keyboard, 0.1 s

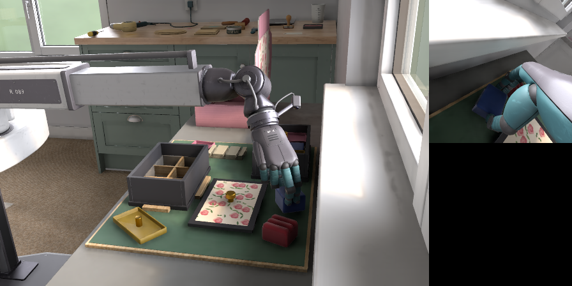R 127 441 804, 11 99 2, 21 0 -98, 48, tips 15 15 122, 24 77 123, 6 77 123, -8 30 73, -17 31 64. Base. Camera 502, -2 38 93, 100 4 0

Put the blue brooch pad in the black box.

> a16 r8 w9 e2 x15 ring 0 -1 -2 little 0 0 -1
